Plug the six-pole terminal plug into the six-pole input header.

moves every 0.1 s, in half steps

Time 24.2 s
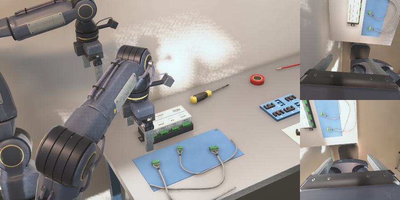C535 R486684467500600500544500410110e456632395 L448678538500600500544500410110e374633517

R498498498 L498498498500500500460
L514508502500500500460
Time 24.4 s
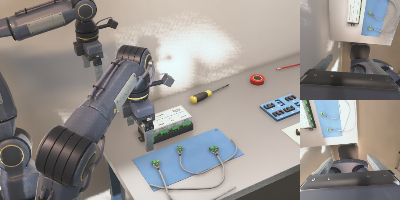C535 R486684467500600500544500410110e456632395 L448678538500600500544500410110e374633517

L540524513500502498460
L565540521501504496500
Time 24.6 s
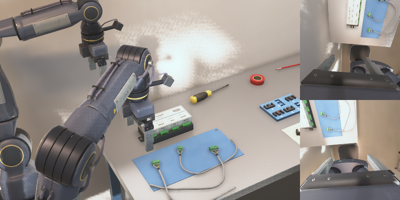C535 R486684467500600500544500410110e456632395 L454682540500600500543500410089e377633518

L579550525503506496460
L587554526503506496460
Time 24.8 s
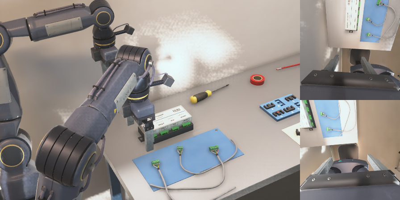C535 R486684467500600500544500410110e456632395 L463688543501600501541500409070e384633521

L589554529503504494460
L589554529503504494460
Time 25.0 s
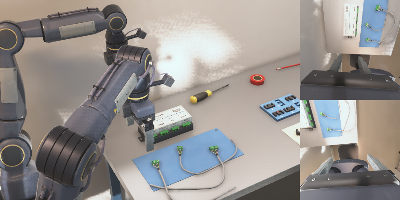C535 R486684467500600500544500410110e456632395 L472693546503600501540500408043e393634523

L589554529503506494500
L589554529503506494500
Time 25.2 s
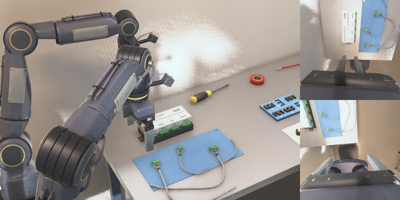C535 R486684467500600500544500410110e456632395 L481699549504600502538500407024e402636525

R498500500 L588556531503504494500
L590556531503504496500
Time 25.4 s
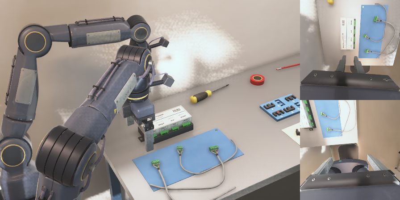C535 R486684467500600500544500410110e456632395 L491705552506600502537500407024e410640528

L591554529503506496500
L579548525501506494500
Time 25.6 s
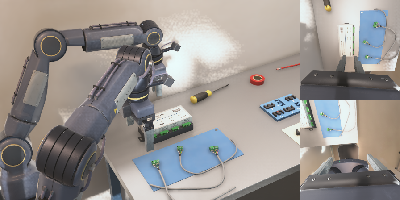C535 R486684467500600500544500410110e456632395 L500711555506600502535500406024e420645530

L562538520501504494500
L540524515
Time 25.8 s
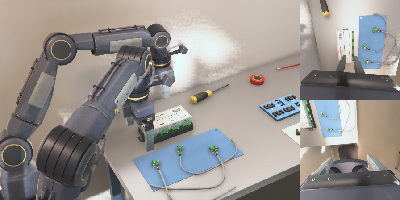C535 R486684467500600500544500410110e456632395 L506715557508600502533499406024e426649531

L521510506
hold
